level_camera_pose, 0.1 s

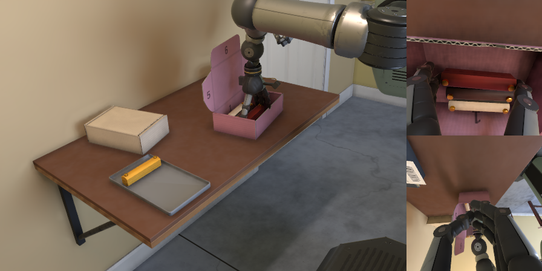R 266 482 1555, -30 82 -49, 86 1 -51, 0, tips 0 -8 145, 23 2 146, 0 6 148, -23 2 146. L 128 665 1315, 0 100 -1, -53 -1 -85, 126, tips 0 84 140, 23 -80 144, 0 -64 147, -23 -79 145. Base. Camera 695, -4 49 87, 100 8 0
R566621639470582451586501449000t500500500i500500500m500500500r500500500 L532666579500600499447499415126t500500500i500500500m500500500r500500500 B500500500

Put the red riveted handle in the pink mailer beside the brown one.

Rt500502499m500496498r500499500 L532667579500600499447499415115t500496502m500508501
